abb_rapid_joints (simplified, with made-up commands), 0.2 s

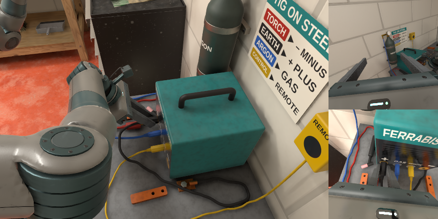R joints 78 5 -113 101 -145 78 108, 616 77 62, 60 4 -80, 6 -100 0, 24. L joints -2 33 43 138 -101 67 -18, 513 410 404, 91 -41 -10, -42 -90 -10, 128. Torso joints 835. Camera 590 -384 670, 10 63 -77, 99 -14 1
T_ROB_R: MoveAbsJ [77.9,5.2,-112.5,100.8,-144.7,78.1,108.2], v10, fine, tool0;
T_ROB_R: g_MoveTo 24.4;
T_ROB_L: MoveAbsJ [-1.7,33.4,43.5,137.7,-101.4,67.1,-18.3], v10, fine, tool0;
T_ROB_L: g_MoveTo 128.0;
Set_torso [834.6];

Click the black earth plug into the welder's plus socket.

T_ROB_R: MoveAbsJ [78.0,5.2,-112.3,100.4,-144.4,77.9,107.7], v20, fine, tool0;
T_ROB_R: g_MoveTo 41.3;
T_ROB_L: MoveAbsJ [-1.7,33.4,43.4,137.6,-101.4,67.1,-18.4], v10, fine, tool0;
